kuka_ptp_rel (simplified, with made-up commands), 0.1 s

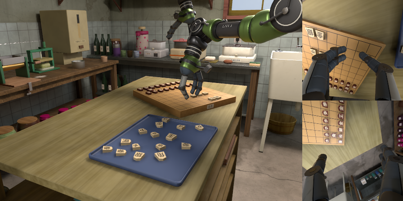R joints -1 55 31 5 -111 7, 745 -200 250, 26 0 -96, 96 -11 26, 126, tips 0 -75 146, 12 74 147, -12 74 147. L joints -21 11 76 -31 -90 -76, 520 88 75, 3 -17 -98, 18 97 -16, 30, tips 0 24 145, 12 -23 147, -12 -23 147. Torso joints 805. Base. Camera 81 911 349, 58 -75 -31, -79 -61 -1

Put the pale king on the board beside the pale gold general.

L: PTP_REL {A1 2.80, A2 -1.37, A3 1.65, A4 0.54, A5 -2.94, A6 4.53}
L: GRIP(30.5)
